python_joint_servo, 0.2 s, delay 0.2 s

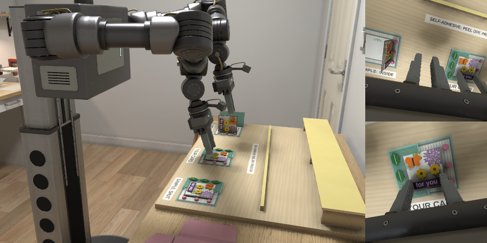R joints 93 -5 -115 103 -71 -20 20, 474 -4 52, 31 -1 -95, -4 -100 0, 49. L joints 104 21 -110 112 -71 -9 -2, 528 146 146, 26 -1 -97, -4 -100 0, 18. Torso joints 734. Base. Camera 603 -1050 474, -20 93 -30, 98 21 0
right.servo_j([1.626, -0.080, -2.005, 1.804, -1.237, -0.342, 0.350])
right.gripper.move(0.049)
left.servo_j([1.809, 0.367, -1.919, 1.957, -1.234, -0.152, -0.043])
left.gripper.move(0.018)
torso.move(0.734)
base.move(0.000, 0.000, 0.000)

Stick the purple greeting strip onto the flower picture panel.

right.servo_j([1.598, -0.087, -2.025, 1.783, -1.221, -0.363, 0.338])
right.gripper.move(0.039)
left.servo_j([1.808, 0.367, -1.920, 1.957, -1.233, -0.154, -0.044])
torso.move(0.735)
